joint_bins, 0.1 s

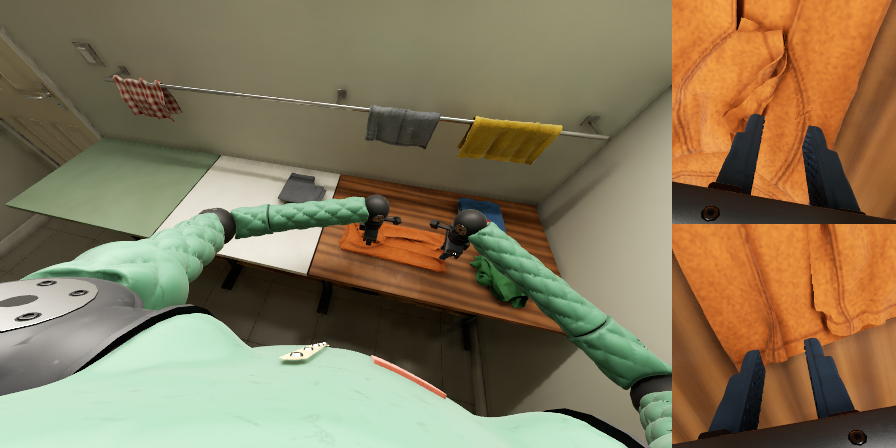R joints 23 47 -45 112 45 -90 -37, 636 -283 67, 7 0 -100, 99 -12 7, 31. L joints 44 28 -74 105 45 -91 -19, 636 2 59, 7 0 -100, -100 0 -7, 31. Torso joints 856. Base. Camera 134 14 826, 57 14 -81, 24 -97 0

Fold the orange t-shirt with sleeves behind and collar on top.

128 125 130 129 131 121 138 73 130 127 129 124 132 127 125 78 128 128 128 128
